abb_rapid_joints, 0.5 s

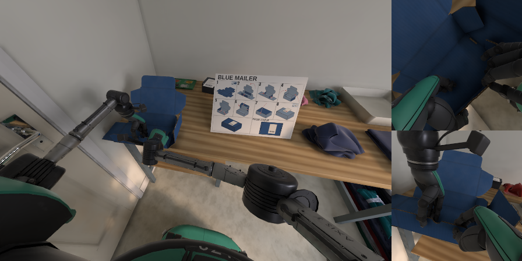R joints 56 -16 -88 66 1 -62 108, 443 307 837, 16 47 -87, 99 -5 15, 0, tips 19 56 117, 23 66 127, 4 66 127, -13 107 121, -21 38 54. L joints 34 48 -23 81 53 -91 2, 465 395 826, -54 5 -84, -83 9 55, 63, tips 24 -27 119, 21 -106 124, 4 -102 126, -13 -107 122, -28 -103 103. Torso joints 276. Base. Head 12 42. Camera 118 15 1329, 66 15 -74, 21 -98 -2
T_ROB_R: MoveAbsJ [55.9,-16.0,-88.5,65.8,0.8,-61.7,108.5], vmax, fine, tool0;
T_ROB_R: g_MoveTo 0.0;
T_ROB_R: Set_thumb [19.3,56.1,117.1];
T_ROB_R: Set_index [22.6,66.3,127.3];
T_ROB_R: Set_middle [4.1,66.4,127.5];
T_ROB_R: Set_ring [-12.6,106.9,121.5];
T_ROB_R: Set_little [-20.9,38.0,54.4];
T_ROB_L: MoveAbsJ [34.3,48.5,-23.1,80.6,53.0,-91.5,2.1], vmax, fine, tool0;
T_ROB_L: g_MoveTo 62.5;
T_ROB_L: Set_thumb [24.0,-26.5,118.9];
T_ROB_L: Set_index [20.5,-105.8,124.2];
T_ROB_L: Set_middle [4.0,-102.3,125.7];
T_ROB_L: Set_ring [-12.6,-106.8,121.8];
T_ROB_L: Set_little [-28.1,-103.3,102.8];
Set_torso [276.0];
Set_base [0.0,0.0,0.0];
Set_head [12.0,42.5];

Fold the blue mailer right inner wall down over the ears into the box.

T_ROB_R: MoveAbsJ [56.0,-16.3,-88.3,65.6,1.2,-61.8,108.1], vmax, fine, tool0;
T_ROB_R: Set_thumb [21.5,77.8,103.7];
T_ROB_R: Set_index [21.3,52.4,123.3];
T_ROB_R: Set_middle [4.6,52.9,122.3];
T_ROB_R: Set_ring [-12.1,106.5,121.3];
T_ROB_R: Set_little [-20.6,37.9,54.9];
T_ROB_L: MoveAbsJ [36.1,47.4,-24.4,78.0,52.4,-93.4,1.6], vmax, fine, tool0;
T_ROB_L: g_MoveTo 61.9;
T_ROB_L: Set_thumb [23.7,-32.2,116.8];
T_ROB_L: Set_index [20.7,-105.6,124.4];
T_ROB_L: Set_middle [2.1,-111.5,124.7];
T_ROB_L: Set_ring [-12.1,-106.8,121.2];
T_ROB_L: Set_little [-27.9,-104.5,102.2];
Set_base [0.0,-0.1,0.0];
